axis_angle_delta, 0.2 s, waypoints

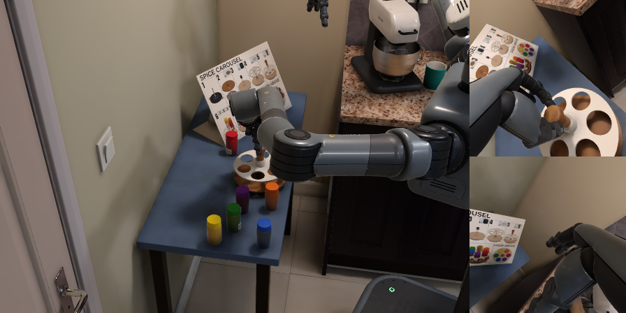R 531 -219 423, 0 0 -100, 64 -77 0, 96, tips 17 -13 122, 29 106 123, 6 107 125, -18 107 121. L 563 77 126, 0 1 -100, -27 96 0, 13, tips 21 -26 124, 25 -65 125, 6 -45 64, -13 -42 57. Camera -71 1255 1059, 42 -69 -59, -86 -51 -1

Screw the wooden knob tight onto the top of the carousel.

right position: 0.0 -0.1 0.0
left position: -0.2 -0.3 0.0; rotation: -0.01 0.03 -1.00 17.5; gripper: 0.0; thumb: -0.3 -3.3 -1.3; index: -0.2 3.0 -1.4; middle: 0.0 0.0 0.0; ring: 0.0 0.1 0.0
